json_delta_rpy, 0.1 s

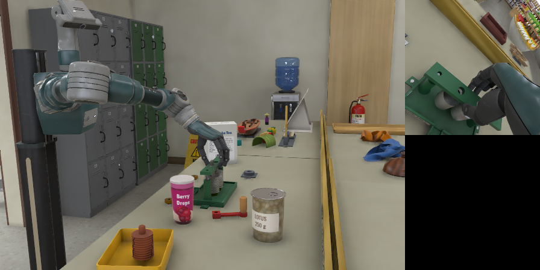R 569 -178 110, 7 -6 -100, 99 -12 7, 26, tips 16 29 124, 20 71 127, 3 69 127, -13 87 122, -26 82 110. Camera 632 -1359 414, -8 98 -18, 100 8 -2

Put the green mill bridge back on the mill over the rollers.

{"arm": {"position": {"x": 0.1, "y": -0.1, "z": -2.7}, "grip": 0.12}}
